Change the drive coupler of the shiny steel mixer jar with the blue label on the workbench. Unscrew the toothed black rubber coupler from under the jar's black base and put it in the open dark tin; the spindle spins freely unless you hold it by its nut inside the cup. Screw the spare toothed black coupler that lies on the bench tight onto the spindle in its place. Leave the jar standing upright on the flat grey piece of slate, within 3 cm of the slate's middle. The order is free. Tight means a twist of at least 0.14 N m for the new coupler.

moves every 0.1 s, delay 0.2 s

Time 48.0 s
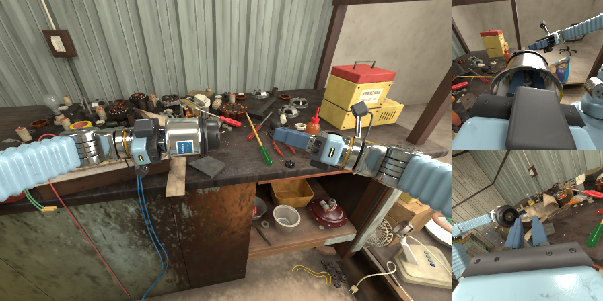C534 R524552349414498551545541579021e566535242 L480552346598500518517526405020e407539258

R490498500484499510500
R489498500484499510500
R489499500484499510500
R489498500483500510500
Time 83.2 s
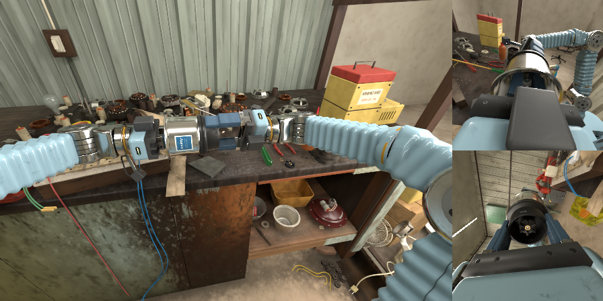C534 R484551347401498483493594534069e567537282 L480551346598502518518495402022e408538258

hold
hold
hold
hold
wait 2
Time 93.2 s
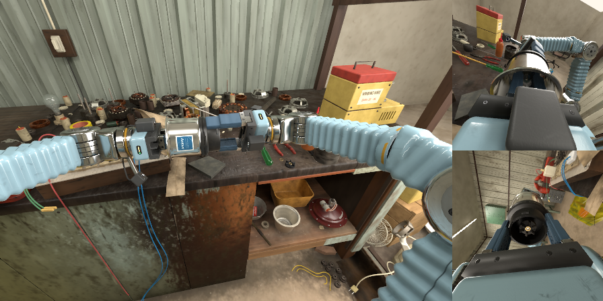C534 R484552347401499483494594533069e567537282 L481552346598501518518483403020e408538258

hold
R495499496 L506498499493500498500
R494499496504499500514 L507498500491500498500
R494499496505499500508 L505497499
R498498495 L502498499
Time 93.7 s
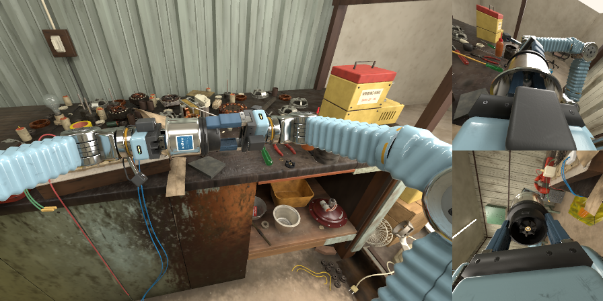C534 R484552348401500484494594533074e567537282 L481552346598500518518480404020e408538258

R511498498 L501499499
R526498502501501500460 L500499499500500500500
R531499507496510502460 L499499499504500500500
R530499509491521503490 L495499499507500501500
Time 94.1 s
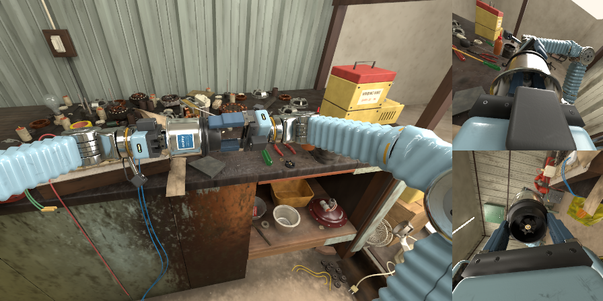C534 R487552347401500483494593536072e567537282 L481552346598500518517476405020e408538258

R524498510487530504490 L493499498509501502500
R516498509484534505490 L492498497510501502500
R503498503485532505460 L497498498509500501500
R496499501487528504500 L500498500507500501500
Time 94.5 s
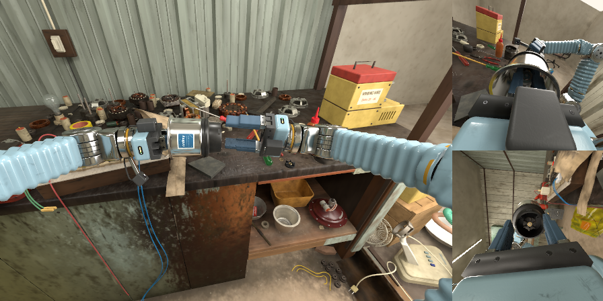C534 R496552351402494520498598521061e569534263 L480552346598501517517488402020e408538258

R491499499491518502500 L501498500504500500500
R488500497 L500498499502500500500
R487499496 L500499499
R487499496
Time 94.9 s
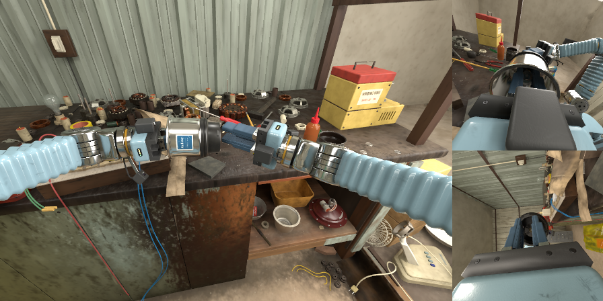C534 R493552351411495546498600508022e568534250 L481552346598500517517495402020e408538258

R488499497 L504498500
R487499496 L510498500
R486498495 L514498499
R484496495501499500478 L516498499
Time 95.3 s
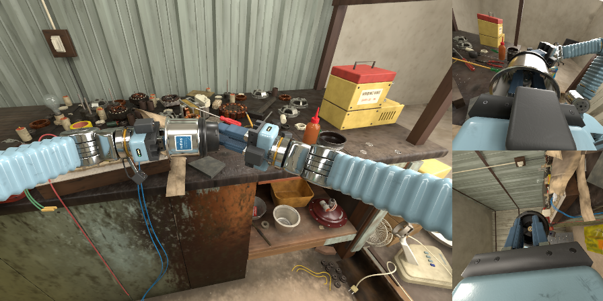C534 R490552351412495547499600508022e568534250 L480552346598500518518495402021e408538258

R481496494 L518498500
R480496492 L520498499
R479496492 L521498499
R500498499500500500500 L500498499500500500500
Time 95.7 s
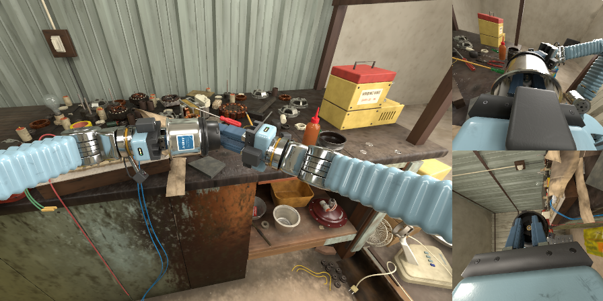C534 R489553351414496550500600508019e568534249 L480552347598501519519495402020e408539258

hold
R499499501500500500510
hold
hold
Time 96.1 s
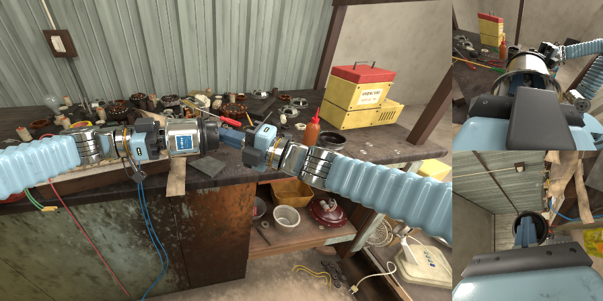C534 R490553352414496551500600508000e568535249 L480552347598501519519495402020e408539259

hold
hold
hold
hold
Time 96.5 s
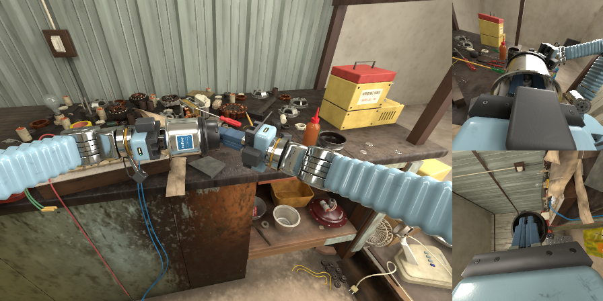C534 R490553351414496551500600508007e568535249 L480552347598501519519494402020e408539258

hold
R503497498501496501481 L501498498500501499500
R505497498501494502500 L501498498501501499500
R505498498500496502507 L501499497
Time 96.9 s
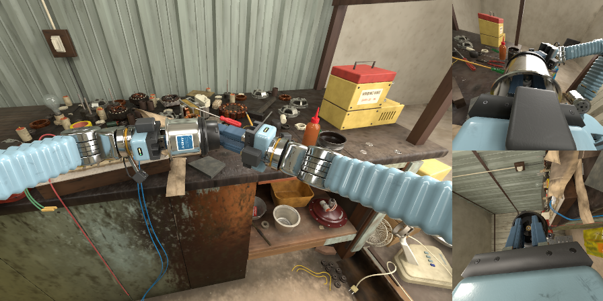C534 R490553351414496550500600508019e568534249 L480552347598501519519494402020e408539258

R503499496 L500498495
hold
R500498498 L500498498
R498498499
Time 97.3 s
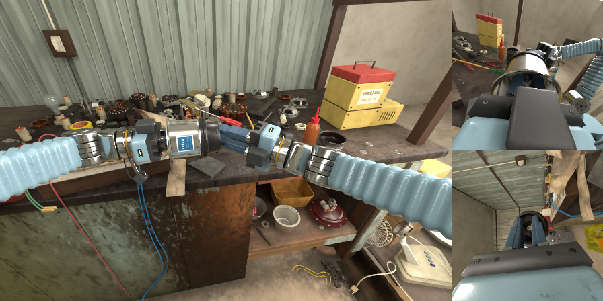C534 R491553350411494546498600508021e568534250 L481552346598500518518495402020e408538258

R496498498
R495499498 L501498499
R495499498 L502498499
R494499498 L504498499
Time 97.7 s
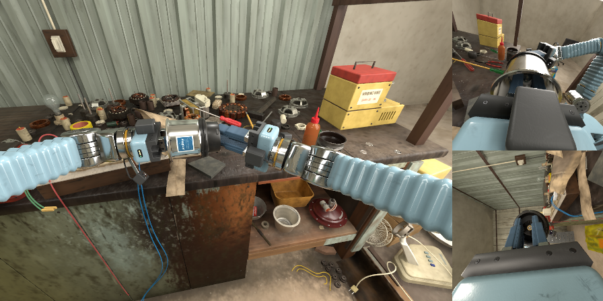C534 R490553350411494546498600508021e568534250 L481552346598500518518495402020e408538258

R493498497 L506497499
L506497499500501499500
hold
L506498499
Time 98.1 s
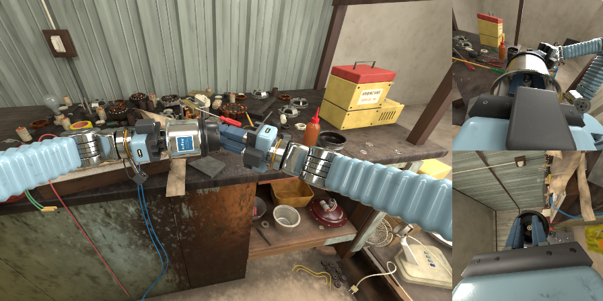C534 R490553350412494547498600508021e568534250 L480552346598500518518495402020e408538258

hold
hold
R491498496 L509498499
R489498496 L511498500
R487498495 L513499500
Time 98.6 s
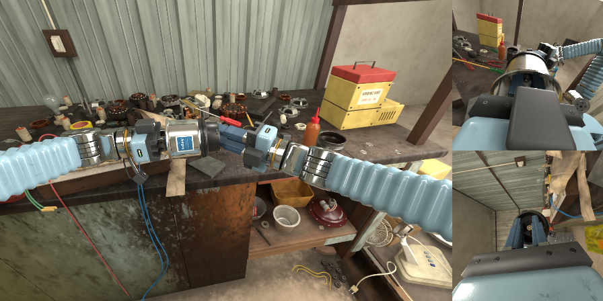C534 R490553350412495548498600508021e568534250 L480552346598500518518495402020e408538258

R485497494501497500491 L515500500
R483497493 L516502501
R482496492 L516504501
L516505501
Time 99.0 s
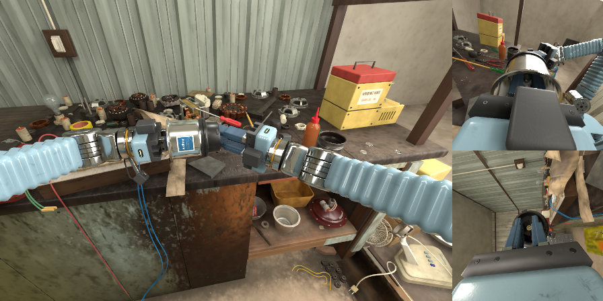C534 R490554351413495549499600508020e568534250 L481553347598500518518495402020e407539259

L517504501
L517504501
hold
hold
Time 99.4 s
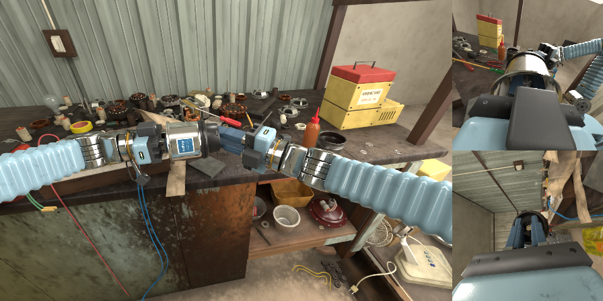C534 R490554351413497550501600508019e568535250 L481554347598498517517495402020e407539260

hold
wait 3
R481490491519494506500 L517502499482500499500
R481488490537494509500 L517503498464500496500
R482487490550494510500 L518502497452501493500
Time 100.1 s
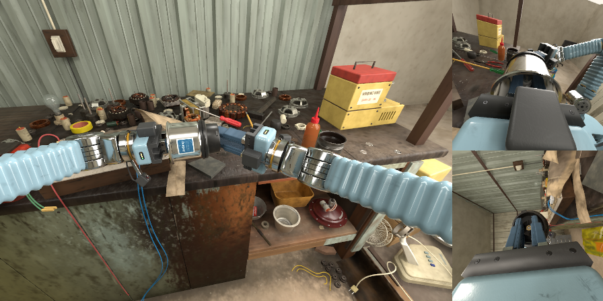C534 R490554351413496549501599510019e568535250 L480554347598498517517492402020e407539260

R483487490557495510500 L519501496444501491500
R483489489562496511500 L519501495439502490500
R484489488565497512500 L520500493437503489500
R483492488565497511500 L520498495437502489500
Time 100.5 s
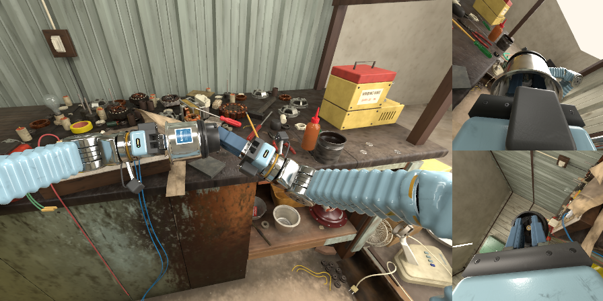C534 R489552350415457530489570570019e568534267 L480554346598499520513430429022e408538258

R484493487564498511504 L521496495437503489500
R483495488555499509500 L521495494446503491500
R483496490533500505500 L521496495468504495500
R483496492 L521497495488504498500
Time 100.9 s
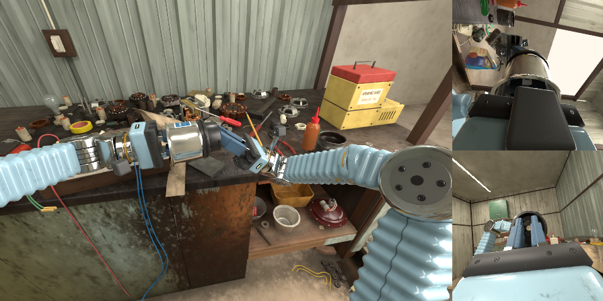C534 R490551347425439474482480596018e565545301 L480554345598499521496401516022e409537256

hold
hold
hold
hold
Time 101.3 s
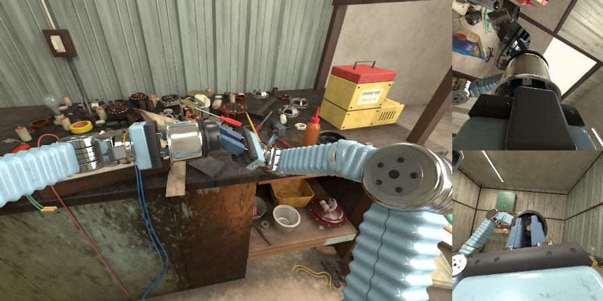C534 R490551347426440469484471594018e565546303 L480553345598499521493404526022e409537255

R484496494501499498515 L521498499505504502500
R484496494501499498504 L520498502511504503500
L520498504515503504500
L519498506517501504500
R484495492 L518497505517500504500
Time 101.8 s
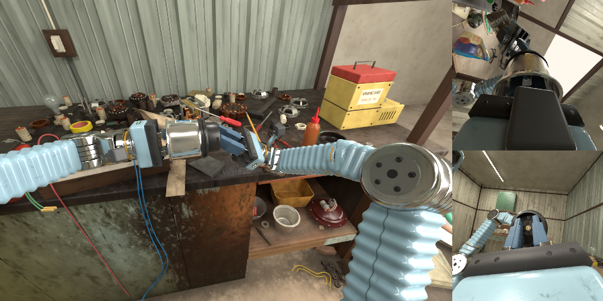C534 R490551347426440468483471594023e564546304 L480553346598499519496401516022e408538257

L517497505517500504500
L517496503517499504500
L518496501517498503500
R484495489501498497500 L518497500511498502500
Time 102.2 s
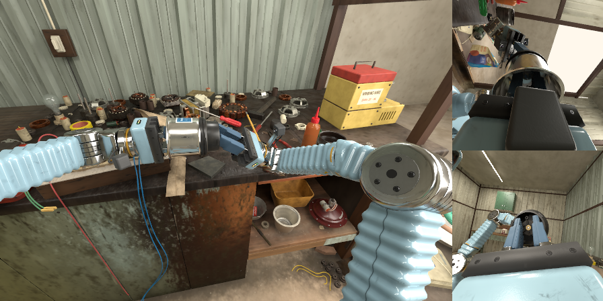C535 R490551348426440469485471594023e564546304 L480553347599499516501400493021e408539260

L518498499
hold
L519498500
hold
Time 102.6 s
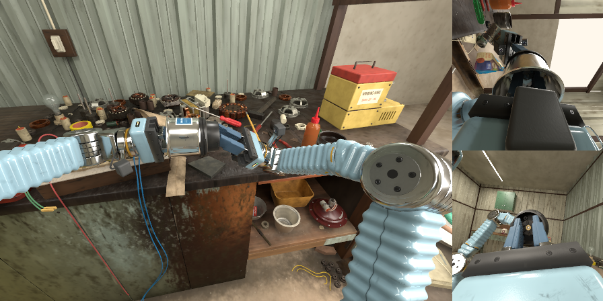C535 R490551348426440469485470594023e564546303 L480553347599499517502402481021e408539260

hold
R487496492 L514498500
R491495492 L511498499
R496495494 L507497499
R500496495 L503498499
R506496497 L502499500
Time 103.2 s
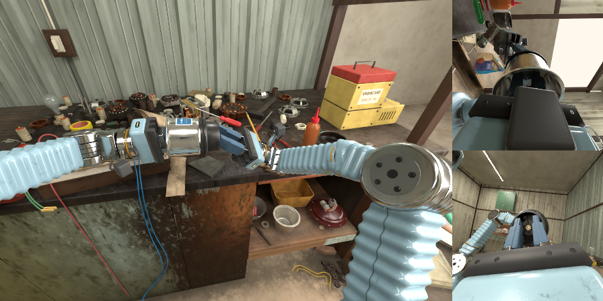C535 R490551347426441468484470594023e565546303 L480553346599499517502402481021e408539259

R513497499 L501499500
R519497501 L500499500
R520498502501500500507 L500498499502499501500
R513499501501500499500 L500498499508500501500
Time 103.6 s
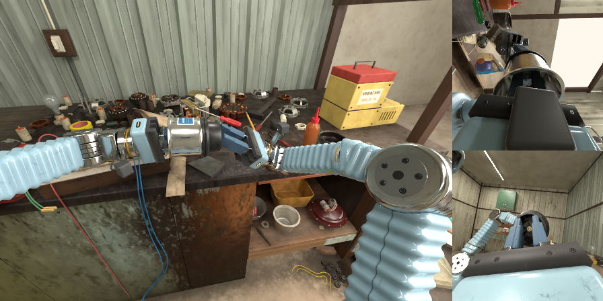C535 R493550347425442468483470594022e566545302 L481553346598499517503402480021e408538259

R504499500501501497507 L500497498515500502500
R499499499501502494500 L499497499519500503500
R498499499501502492507 L500497499520500504500
R498500499501503491500 L500498499519500503500
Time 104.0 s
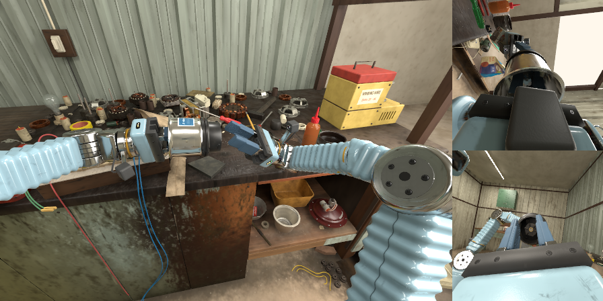C535 R498551348423445468483470594036e567545299 L480553346598500518506406467020e408538258

R498500499502503490507 L500498499519500503500
R498499499502503490500 L500498498519500503500
R498500499502503490507 L500498498519500503500
R498500499502504489500 L500498498519500503500
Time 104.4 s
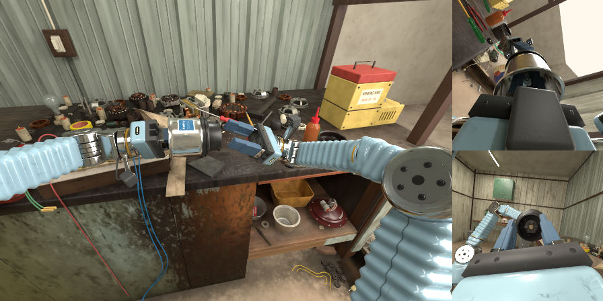C535 R497551348416454470482470594050e568543296 L481552346598500518510417445020e408538258

R499500499502504489507 L500497499519500504500
R499500499502503489500 L500497499519500504500
R499500500502503490507 L500498499519500503500
R498500500502503490500 L500498498519500503500
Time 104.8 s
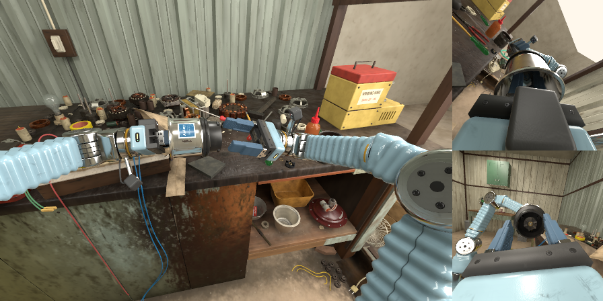C535 R496552348409468473483471594064e568541291 L481552346598500517513436424020e408538258

R499500499502504490507 L500498498519500503500
R499500499503504489500 L500498498520500503500
R499500499502503489500 L500498498519500503500
R499500499502503490500 L500498498519500503500
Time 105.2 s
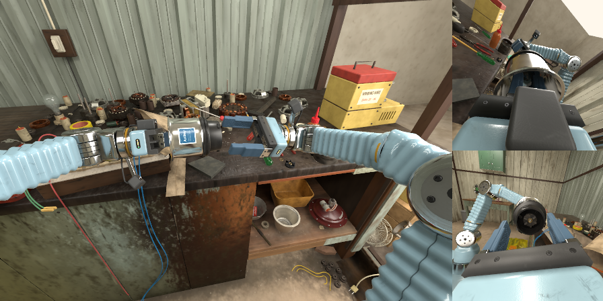C535 R496552348404482477483471594078e568539286 L481552346599500517516460410020e408538258

R499500499502503491500 L500498498519500504500
R500499499502502494500 L500498499519499504500
R500499500501501496505 L500498499519499503500
L500498498519500503500
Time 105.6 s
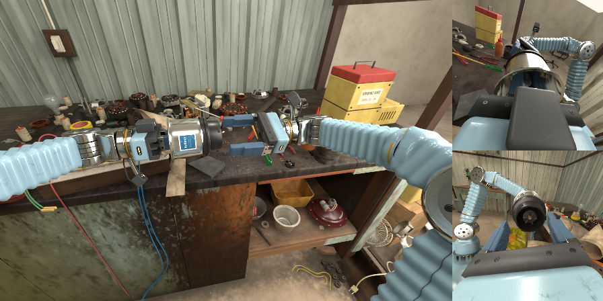C534 R495553348402497481483471594078e568538282 L481552346599500517517487402020e408538258

L500498498519500503500
R500499498500500500497 L500498498520500503500
L500499499519500503500
L500498499519500504500
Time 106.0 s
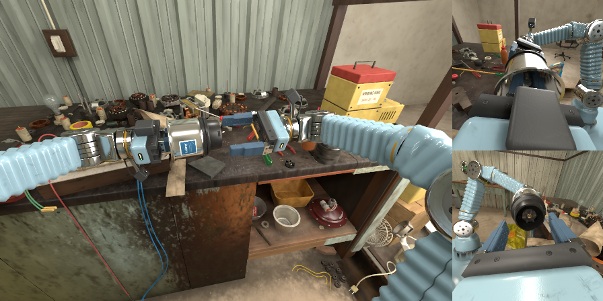C534 R495553348402501482482470594083e568537281 L481552345598500518517518403020e408538258

L500498499518500503500
L500498498512500502500
hold
hold
